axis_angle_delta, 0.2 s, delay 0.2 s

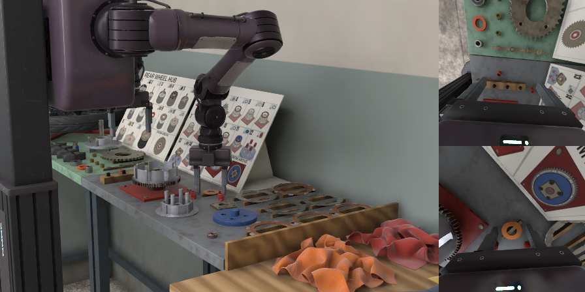R 392 -15 16, 1 0 -100, 77 -64 0, 60. L 322 335 134, 0 0 -100, 100 1 0, 110. Base. Camera -521 -1466 508, 53 82 -21, 84 -54 0

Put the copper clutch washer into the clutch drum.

right position: -0.1 0.0 0.0; rotation: -0.66 0.75 0.00 0.1; gripper: 3.2
left position: 0.0 0.0 0.0; rotation: 0.21 0.18 0.96 0.2
base: 0.0 0.0 0.0
